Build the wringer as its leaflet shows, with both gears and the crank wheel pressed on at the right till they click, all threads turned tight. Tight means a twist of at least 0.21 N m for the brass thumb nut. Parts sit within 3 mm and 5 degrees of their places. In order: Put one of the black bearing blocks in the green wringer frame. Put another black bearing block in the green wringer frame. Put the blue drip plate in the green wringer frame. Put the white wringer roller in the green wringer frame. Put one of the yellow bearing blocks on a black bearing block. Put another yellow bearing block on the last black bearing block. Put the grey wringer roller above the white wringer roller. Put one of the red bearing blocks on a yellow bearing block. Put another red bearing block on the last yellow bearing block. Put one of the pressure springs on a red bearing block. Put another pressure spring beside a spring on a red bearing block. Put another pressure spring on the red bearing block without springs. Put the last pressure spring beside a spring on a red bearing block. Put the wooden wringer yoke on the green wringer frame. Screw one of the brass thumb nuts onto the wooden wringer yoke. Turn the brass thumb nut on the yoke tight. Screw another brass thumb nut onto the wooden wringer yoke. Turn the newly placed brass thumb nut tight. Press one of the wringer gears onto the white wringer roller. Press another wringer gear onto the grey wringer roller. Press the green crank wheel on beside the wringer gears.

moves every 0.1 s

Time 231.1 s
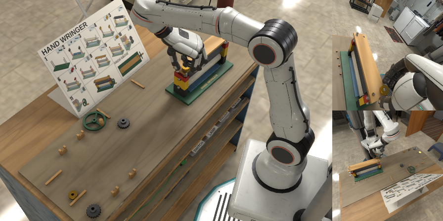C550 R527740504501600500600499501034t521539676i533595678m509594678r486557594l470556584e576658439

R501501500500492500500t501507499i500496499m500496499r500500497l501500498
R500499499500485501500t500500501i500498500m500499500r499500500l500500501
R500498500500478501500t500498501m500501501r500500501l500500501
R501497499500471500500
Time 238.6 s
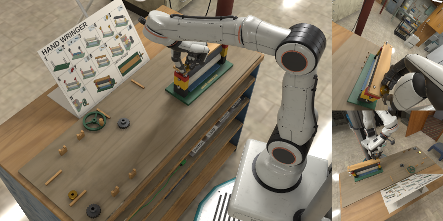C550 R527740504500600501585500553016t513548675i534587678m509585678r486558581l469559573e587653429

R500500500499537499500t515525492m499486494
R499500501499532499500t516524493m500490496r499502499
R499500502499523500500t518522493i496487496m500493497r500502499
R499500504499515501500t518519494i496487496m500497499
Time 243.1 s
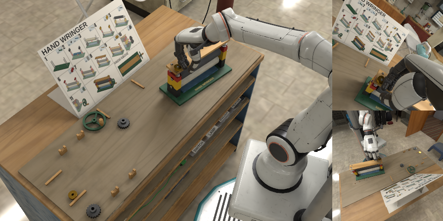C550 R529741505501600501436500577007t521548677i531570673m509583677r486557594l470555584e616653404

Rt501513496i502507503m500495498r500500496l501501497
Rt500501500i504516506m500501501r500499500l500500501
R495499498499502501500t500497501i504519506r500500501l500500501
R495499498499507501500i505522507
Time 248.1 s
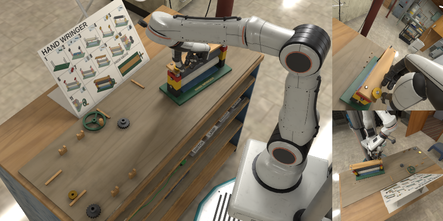C550 R527740504500600500574500567013t519550675i533584677m509586677r486557594l470556584e592652426

Rt505526491i498486496m499487495r500500496
Rt504521492r500500496l501501496
R500500500500504500500t502511496i499494498r500500496l501501496
R500500500500508500500t500485505i501506502m501506504r500500503l500500503
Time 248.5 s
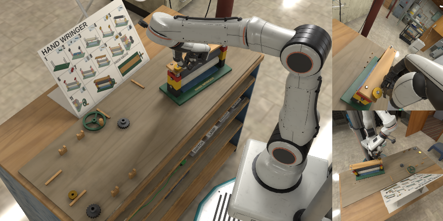C550 R527741504500600500574500567000t522565671i533577676m508577674r486557589l470556580e591652426

R500500500500514500500m501507504r500500503l501498504
R500499500500519500500i501506502
R499500499499525500500t500485505i500502501m500502501r500500503l500500503
R498501500499529499500t501484504
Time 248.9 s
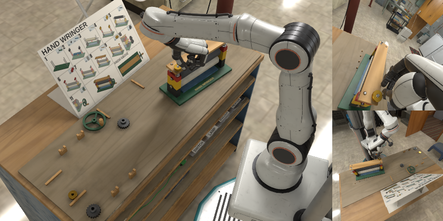C550 R528740504500600501588500547002t520560673i534583678m509583678r486557592l471555583e585653431

R498501500500528499500t502483505
R497502500500524500500t504482505
R497502501499519500500t506480505
R497502502499513500500t508478505
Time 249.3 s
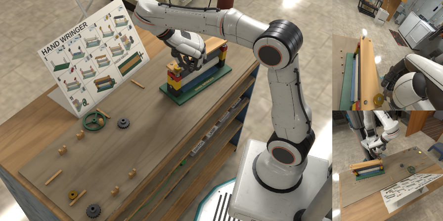C550 R528740504500600500600500507003t516559674i533583678m509583678r486557594l470555585e577657437

R497502502500507500500t509476506
R497501503t511474506
Rt512473506
Rt513472506
Rt514469506i500501500m500501500
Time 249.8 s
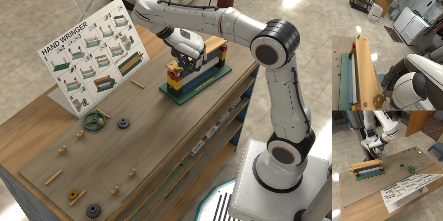C550 R528740503501600500600499501004t517558674i533583678m509583678r486557594l470555585e576657438

Rt515461505i500507500m500507500
Rt516454504i500511500m500511500
Rt516452503
Rt515454502
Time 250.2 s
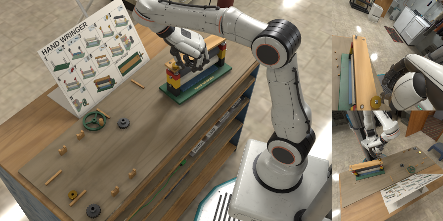C550 R529739504500600500600500501024t523547675i533593678m509593678r486557594l470555585e577657438

Rt513458502
R494506502t510460502
Rt507463502
Rt504465502
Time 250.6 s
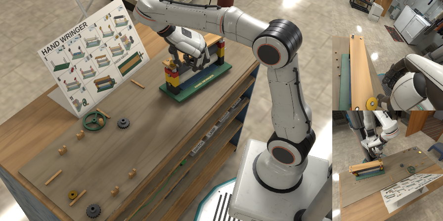C550 R529739504499600501600501500033t528540675i533594678m509594678r486557594l470555585e577657438

Rt503466503
Rt501467503
Rt499470503i500501500m500502500
R495507499t498470503
R497506497t498469503
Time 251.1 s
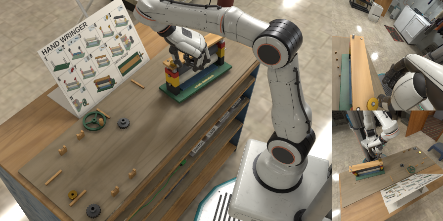C550 R529739504499600501600501500033t525541675i533595678m509596678r486557594l470555585e578657438

R498505496t499468503
R498504496t499467503
R497503495
R497502495t499467502
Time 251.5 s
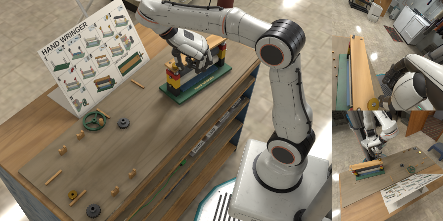C550 R531740502500600501600500500034t523540677i533595678m509596678r486557594l470555585e579656437

R498502495
R499501496
R502500497t506487500
R505500496t501514500
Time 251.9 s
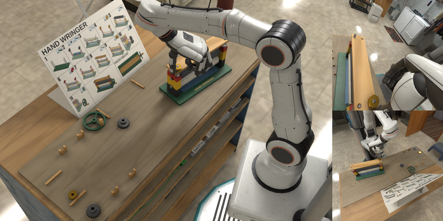C550 R531740500500600500600500501066t522508678i533595678m509596678r486557594l470555585e580655436

R505500495t499525499
R505499495t499526498
R504494496t500519498
R503490497t500508499
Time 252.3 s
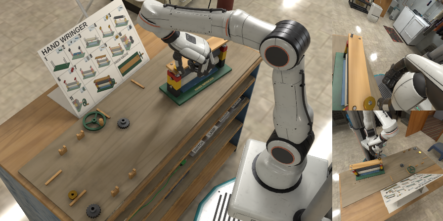C550 R533740498500600500600500501039t521535677i533595678m509596678r486557594l470555585e582655434

R502486498t500502500
R501484499
R501488500
R501495500
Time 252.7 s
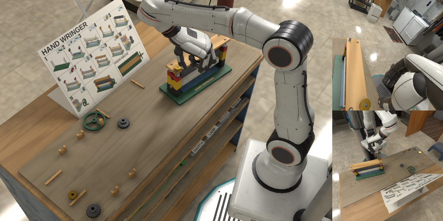C550 R533734498500600500600500500037t521538677i533595678m509596678r486557594l470555585e583654433

hold
hold
hold
R497500501500494500500
R494500503500488500500
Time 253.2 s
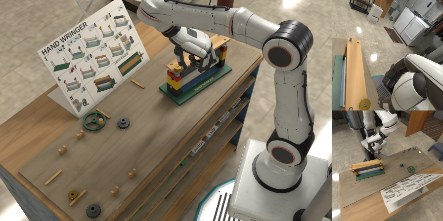C550 R532734498500600500600499504037t521538677i533595678m509596678r486557594l470555585e583654433

R492500504500485500500
R492500505500483500500
R492500504500483500500
R492500504500483501500
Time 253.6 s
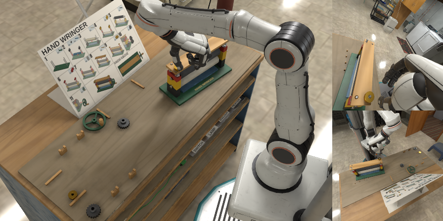C550 R529734500501600500596499529037t521538677i533595678m509596678r486557594l470555585e584654431

R491499505501483501500
R492499505501483501500
R492499504501483501500
R492500504501484501500
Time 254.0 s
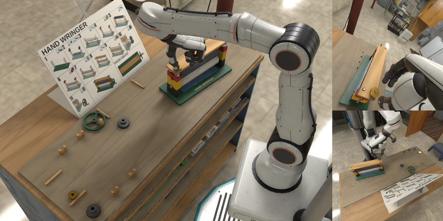C550 R525734502501600500585499553037t521538677i533595678m509596678r486557594l470555585e586653429

R491500505500483500500
R492501505500484500500
R494505504501487501500
R496510502501490501500t500503500i500497500m500497500
